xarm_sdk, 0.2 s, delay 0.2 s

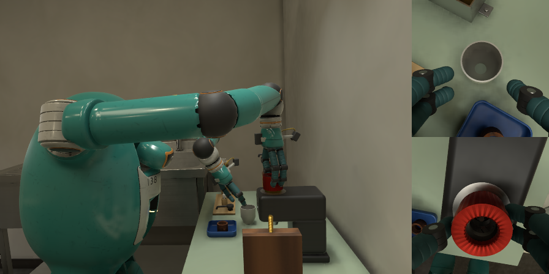R 486 -1 227, 1 1 -100, 27 -96 0, 46, tips 0 -32 145, 12 32 146, -12 32 146. L 384 205 98, 47 23 -85, 45 -89 0, 53, tips 0 36 145, 12 -34 146, -12 -35 147. Base. Camera 394 -868 460, -10 99 -12, 99 10 -6
right.set_servo_cartesian([486.0, -1.0, 226.6, -179.7, -0.5, 15.4])
right.set_gripper_position(313)
right.move_thumb(0.0, -31.7, 144.9)
right.move_index(11.5, 31.7, 146.5)
right.move_middle(-11.5, 32.0, 146.1)
left.set_servo_cartesian([384.1, 205.1, 97.9, 179.7, -31.3, 27.2])
left.set_gripper_position(357)
left.move_thumb(0.0, 35.6, 145.1)
left.move_index(11.5, -34.2, 146.3)
left.move_middle(-11.5, -34.7, 146.6)
base.move(0.0, 0.0, 0.0)

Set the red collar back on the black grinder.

right.set_servo_cartesian([486.5, -0.8, 224.4, -179.4, 0.3, -34.7])
right.set_gripper_position(215)
right.move_thumb(0.0, 3.0, 131.0)
right.move_index(11.5, 2.8, 137.6)
right.move_middle(-11.5, 3.2, 137.3)
left.set_servo_cartesian([384.3, 205.0, 98.1, 179.7, -31.3, 27.2])
left.set_gripper_position(361)
left.move_thumb(0.0, 35.8, 145.2)
left.move_index(11.5, -34.3, 146.2)
left.move_middle(-11.5, -35.3, 147.0)
base.move(-0.1, -0.1, 0.0)
